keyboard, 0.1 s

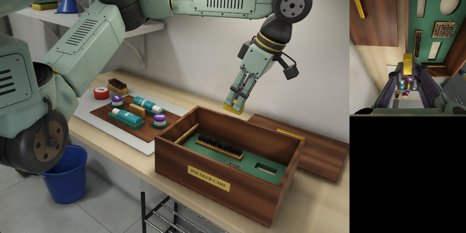R 163 299 622, -27 94 18, -56 0 -83, 20. Base. Camera 462, 1 49 87, 100 -3 0

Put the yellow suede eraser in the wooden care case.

> d15 f1 s19 x20
